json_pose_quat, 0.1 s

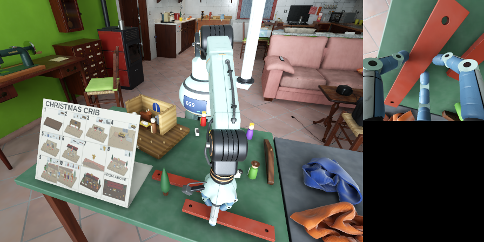R 569 344 37, 0 -1 -100, -97 -23 0, 40, tips 0 -35 147, 21 14 145, -18 14 145. Base. Camera 899 433 559, -71 -45 -54, -54 84 0
{"arm": {"position": [0.569, 0.344, 0.037], "rotation": [0.003, 0.786, -0.619, 0.000], "gripper": 0.040, "thumb": [0.000, -0.035, 0.147], "index": [0.021, 0.014, 0.145], "middle": [-0.018, 0.014, 0.145]}, "base": [0.000, 0.000, 0.000]}

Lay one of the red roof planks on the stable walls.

{"arm": {"position": [0.554, 0.322, 0.074], "rotation": [0.004, 0.732, -0.681, -0.004], "gripper": 0.024, "thumb": [0.000, -0.024, 0.144], "index": [0.016, 0.009, 0.143], "middle": [-0.012, 0.007, 0.141]}}
